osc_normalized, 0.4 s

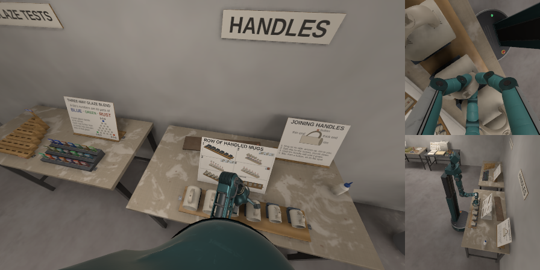R 357 -60 112, -24 -1 -97, -56 82 12, 7, tips 0 -10 152, 12 7 152, -10 6 152. Base. Head 18 48. Camera 104 25 893, 64 21 -74, 31 -95 0

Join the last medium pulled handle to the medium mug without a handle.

[0.000, -0.001, 0.007, 0.000, 0.000, 0.000, 0.97, -0.006, -0.037, 0.016, 0.075, 0.063, 0.055, -0.042, -0.001, 0.022, 0.000, 0.000, 0.000, 0.000, 0.000]
